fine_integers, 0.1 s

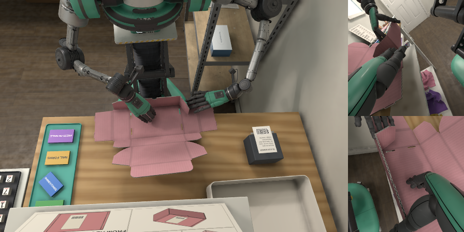R 343 -46 817, -38 2 -93, 70 66 -27, 96, tips 15 -12 123, 21 106 124, 4 104 126, -13 112 120, -28 105 102. L 346 238 762, 3 -30 -95, -2 95 -30, 29, tips 55 -104 74, 27 -143 96, 5 -153 102, -16 -145 97, -40 -123 85. Base. Camera 816 -26 1696, -42 11 -90, 15 99 5
34319,-4580,81680,-11554,-25223,2018,9600,1518,-1235,12286,2144,10604,12411,403,10441,12587,-1286,11224,11988,-2813,10492,10188,34570,23762,76168,-406,30822,-4750,2942,5544,-10378,7410,2652,-14328,9632,469,-15311,10202,-1642,-14457,9738,-4015,-12308,8485,0,0,0

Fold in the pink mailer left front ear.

34049,-4739,80747,-11425,-24869,2535,9600,1518,-1035,12286,2138,10598,12431,140,11538,12448,-1286,9624,12388,-2812,10494,10194,37534,21694,75655,125,30805,-5251,2986,5577,-10362,7413,2646,-14329,9630,382,-15390,10147,-1842,-14458,9738,-4028,-12315,8475,-4,-1,0
